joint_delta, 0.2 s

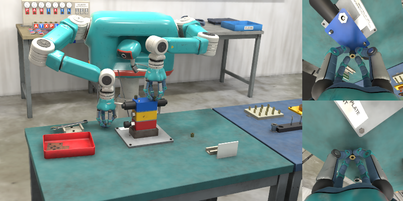R joints 71 45 -88 111 -107 73 -27, 380 -157 14, 0 -1 -100, 32 -95 1, 8, tips 0 -11 123, 10 0 123, 0 10 123, -11 0 123. L joints 87 22 -67 72 85 -96 83, 496 29 180, -1 2 -100, -96 -28 0, 22, tips 0 17 123, 18 0 123, 0 -18 123, -18 0 123. Torso joints 470. Base. Camera 1977 -307 707, -92 20 -34, 19 98 5

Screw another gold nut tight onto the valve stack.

R500500500500500500500492t500513492i481500488m500480487r519500488 L491496514501485491805499t500500499i499500500m500501499r500500500 B500500500
